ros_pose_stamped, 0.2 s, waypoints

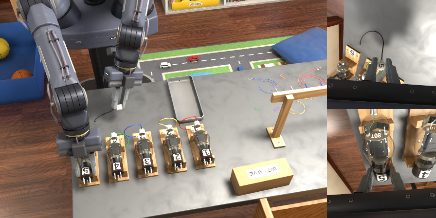R 746 -81 859, 34 0 -94, 0 100 0, 34. L 529 31 868, 34 -28 -90, -27 88 -38, 17. Camera 1323 52 1768, -64 10 -77, 17 99 -1
right_pose: {position: {x: 0.7462, y: -0.0807, z: 0.8588}, orientation: {x: 0.002, y: 0.985, z: 0.001, w: 0.172}}
right_gripper: {position: 0.0339}
left_pose: {position: {x: 0.5290, y: 0.0307, z: 0.8676}, orientation: {x: -0.169, y: 0.959, z: -0.172, w: 0.148}}
left_gripper: {position: 0.0170}

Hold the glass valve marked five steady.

right_pose: {position: {x: 0.7462, y: -0.0808, z: 0.8590}, orientation: {x: 0.002, y: 0.985, z: 0.000, w: 0.172}}
right_gripper: {position: 0.0000}
left_pose: {position: {x: 0.5473, y: 0.0083, z: 0.8697}, orientation: {x: -0.158, y: 0.941, z: -0.188, w: 0.231}}
left_gripper: {position: 0.0000}
